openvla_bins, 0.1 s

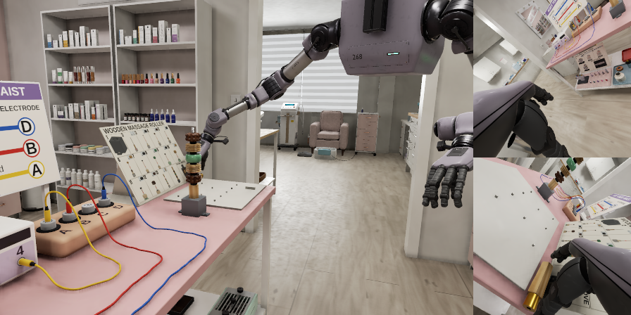R -179 58 1511, -25 93 27, -38 17 -91, 96, tips 15 -12 123, 26 104 125, 5 106 125, -11 40 66, -27 38 59. L 491 106 802, -7 100 -6, 86 9 50, 96, tips 15 12 123, 26 -105 124, 5 -106 125, -16 -106 122, -40 -102 103. Base. Camera 1141, 1 -98 -18

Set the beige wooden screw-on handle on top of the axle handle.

128 133 129 128 128 128 255 128 128 128 128 128 128 128 128 128 128 128 128 128 128 128 128 128 128 128 128 128 255 128 128 128 128 128 128 128 128 128 128 128 128 128 128 128 128 128 128
